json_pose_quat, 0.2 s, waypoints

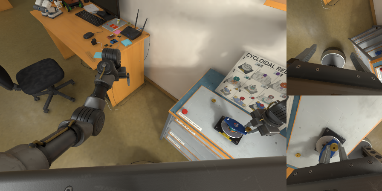R 317 -554 119, 1 0 -100, -100 3 -1, 24. L 621 121 148, 0 0 -100, 0 -100 0, 110. Base. Camera 121 -4 767, 55 -3 -83, -5 -100 0
{"right": {"position": [0.317, -0.554, 0.119], "rotation": [0.003, -0.698, 0.716, 0.000], "gripper": 0.024}, "left": {"position": [0.621, 0.121, 0.148], "rotation": [0.000, -1.000, 0.000, 0.000], "gripper": 0.110}, "base": [0.000, 0.000, 0.000]}

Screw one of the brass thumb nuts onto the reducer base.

{"right": {"position": [0.317, -0.554, 0.114], "rotation": [0.002, -0.708, 0.706, 0.000], "gripper": 0.000}}
